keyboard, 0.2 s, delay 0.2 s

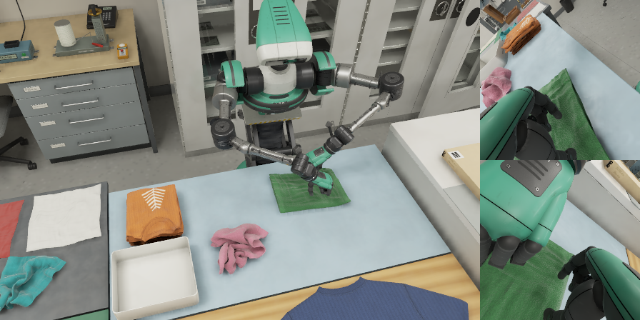R 311 1219 1017, 0 100 0, 99 0 16, 30, tips 15 16 124, 15 78 126, 6 43 75, -10 40 67, -21 39 60. L 291 1222 1139, -2 100 0, 98 2 21, 30, tips 15 -15 124, 15 -78 125, 6 -43 74, -10 -40 66, -22 -39 60. Base. Camera 2077, 0 71 70, 100 1 0

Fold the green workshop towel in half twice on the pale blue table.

R> a3 f11 x1 L> a4 f11 x1
